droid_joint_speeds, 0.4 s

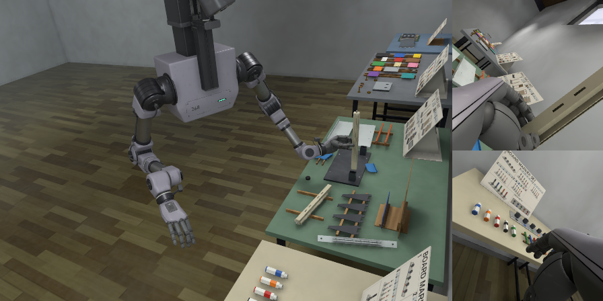R joints -32 9 132 0 -48 0, 351 -305 225, 26 -11 -96, 96 12 25, 96, tips 15 -12 123, 26 105 124, 5 106 125, -16 106 122, -40 102 103. L joints -30 33 66 -80 -69 -125, 250 663 218, 85 53 4, 53 -84 -9, 14, tips 14 -31 124, 22 -60 124, 5 -60 125, -12 -60 121, -30 -57 109. Torso joints 572. Base. Camera 1295 -573 1095, -78 40 -49, 50 86 -10

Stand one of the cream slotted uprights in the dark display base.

[0.00, 0.00, 0.00, 0.00, 0.00, 0.00, 0.00, 0.000, 0.000, 0.000, 0.000, 0.000, 0.000, 0.000, 0.000, 0.000, 0.000, 0.000, 0.000, 0.000, 0.000, 0.000, -0.01, 0.00, -0.05, -0.03, 0.13, 0.11, 1.00, 0.000, 0.000, 0.000, 0.000, 0.000, 0.000, 0.000, 0.000, 0.000, 0.000, 0.000, 0.000, 0.000, 0.000, 0.000, 0.000, 0.000, 0.000, 0.000]
